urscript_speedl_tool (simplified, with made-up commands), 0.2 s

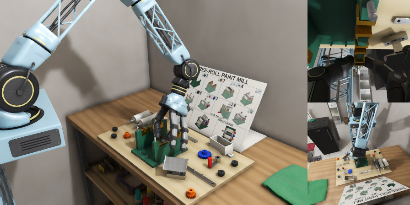R -5 598 1020, -40 82 -40, 64 -6 -77, 11, tips 0 -18 175, 30 95 176, 0 16 177, -30 95 176. Base. Camera 720, -2 41 91, 100 6 0

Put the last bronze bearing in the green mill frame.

speedl(in_tool([0.013, -0.001, 0.019, 0.00, 0.00, 0.00]), a=5)
rq_move(255)
set_thumb([0.000, 0.000, 0.000])
set_index([0.000, 0.000, 0.000])
set_middle([0.000, 0.000, 0.000])
set_ring([0.000, 0.000, 0.000])
set_base([0.000, 0.000, 0.00])
